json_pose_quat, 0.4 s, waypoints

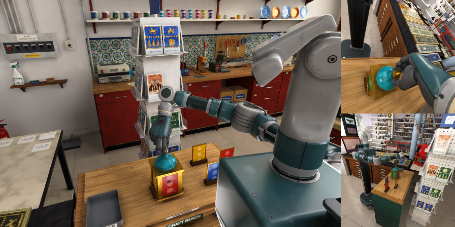R 482 183 1025, 1 -1 -100, -88 48 -1, 25, tips 13 25 124, 24 65 126, 5 64 125, -10 43 56, -22 42 51. Base. Camera -198 266 1482, 91 -15 -40, -17 -99 -2
{"arm": {"position": [0.482, 0.183, 1.025], "rotation": [0.001, 0.511, -0.859, 0.006], "gripper": 0.025, "thumb": [0.013, 0.025, 0.124], "index": [0.024, 0.065, 0.126], "middle": [0.005, 0.064, 0.125], "ring": [-0.010, 0.043, 0.056], "little": [-0.022, 0.042, 0.051]}, "base": [0.000, 0.000, 0.000]}

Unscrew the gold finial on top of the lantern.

{"arm": {"position": [0.483, 0.180, 1.025], "rotation": [-0.002, 0.098, -0.995, 0.000], "gripper": 0.035, "thumb": [0.015, 0.022, 0.125], "index": [0.023, 0.072, 0.126], "middle": [0.006, 0.071, 0.125], "ring": [-0.010, 0.041, 0.064], "little": [-0.021, 0.040, 0.057]}}
